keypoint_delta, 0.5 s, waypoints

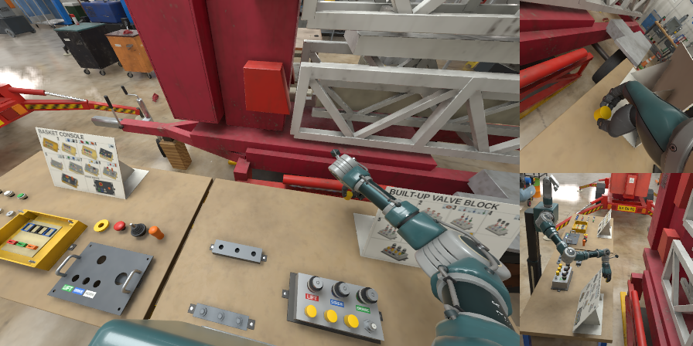R 378 618 412, 0 100 1, 100 0 8, 20, tips 15 29 124, 24 64 125, 6 63 125, -10 43 56, -22 41 51. Base. Camera 733, 0 76 65, 100 0 0

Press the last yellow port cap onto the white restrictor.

R433442415524501484475501517t501519494i499491497m500491496r500500500l500500500 B500500500
